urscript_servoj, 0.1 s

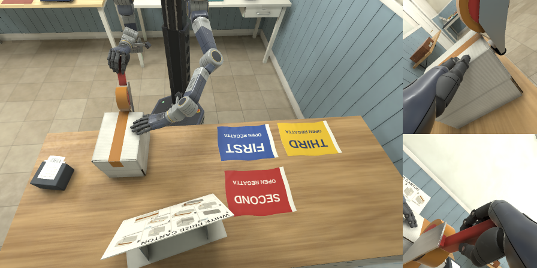R joints -18 5 -14 123 149 43 -162, 504 -32 1124, 79 8 -61, 58 22 79, 16, tips 16 28 124, 28 57 125, 5 61 125, -12 55 121, -28 58 109. L joints 28 68 -63 33 106 -69 -80, 663 182 955, 10 -23 -97, -36 90 -25, 30, tips 55 -104 75, 27 -143 97, 4 -153 102, -18 -145 97, -40 -124 84. Torso joints 645. Base. Camera 1113 524 1745, -53 -13 -84, -29 96 3
servoj([-0.3199, 0.0821, -0.2399, 2.1448, 2.6018, 0.7465, -2.8324]) # right
rq_move(211) # right
set_thumb([0.016, 0.028, 0.124]) # right
set_index([0.028, 0.057, 0.125]) # right
set_middle([0.005, 0.061, 0.125]) # right
set_ring([-0.012, 0.055, 0.121]) # right
set_little([-0.028, 0.058, 0.109]) # right
servoj([0.4956, 1.1811, -1.0930, 0.5772, 1.8498, -1.1988, -1.3923]) # left
rq_move(177) # left
set_thumb([0.055, -0.104, 0.075]) # left
set_index([0.027, -0.143, 0.097]) # left
set_middle([0.004, -0.153, 0.102]) # left
set_ring([-0.018, -0.145, 0.097]) # left
set_little([-0.040, -0.124, 0.084]) # left
set_torso([0.645])
set_base([0.000, 0.000, 0.0000])

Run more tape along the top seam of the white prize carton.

servoj([-0.3156, 0.1494, -0.2409, 2.1335, 2.6492, 0.8127, -2.8801]) # right
rq_move(252) # right
set_thumb([0.019, 0.066, 0.106]) # right
set_index([0.020, 0.037, 0.115]) # right
set_middle([0.005, 0.054, 0.121]) # right
set_ring([-0.011, 0.052, 0.120]) # right
servoj([0.4795, 1.1900, -1.1146, 0.5595, 1.8265, -1.2048, -1.3784]) # left
rq_move(216) # left
set_thumb([0.054, -0.104, 0.075]) # left
set_index([0.027, -0.142, 0.098]) # left
set_middle([0.007, -0.136, 0.117]) # left
set_little([-0.040, -0.125, 0.083]) # left
set_base([0.000, 0.000, 0.0001])
